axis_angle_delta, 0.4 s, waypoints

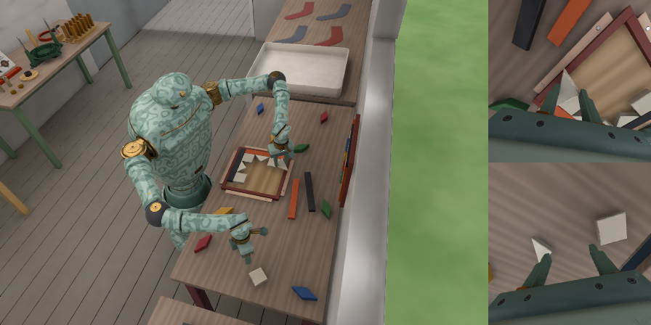R 640 -256 58, -1 0 -100, 85 -52 -1, 72. L 516 206 71, -1 0 -100, -63 -78 0, 37. Base. Camera 1086 -679 1242, -45 50 -74, 80 59 -9

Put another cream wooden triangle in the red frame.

right position: 3.6 -4.2 0.0; rotation: -0.10 -0.10 0.99 5.7
left position: -2.1 -3.1 -0.5; rotation: 0.00 0.00 -1.00 26.3; gripper: 3.1
base: 0.0 0.0 0.0
